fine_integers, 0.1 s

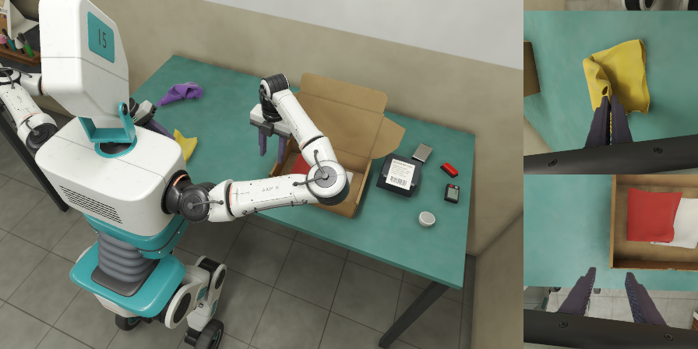R 357 -302 173, 0 0 -100, -10 -99 0, 51. L 382 116 45, 20 -61 -77, -24 73 -64, 4. Base. Camera -360 -579 1018, 58 25 -77, 40 -91 1
35750,-30173,17322,31372,-1598,-23,5096,38168,11565,4495,-4563,28177,-10211,359,0,0,0

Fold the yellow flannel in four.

35745,-30166,17325,31370,-1596,-22,5096,37589,11503,4295,-4557,28183,-10214,527,-6,1,1
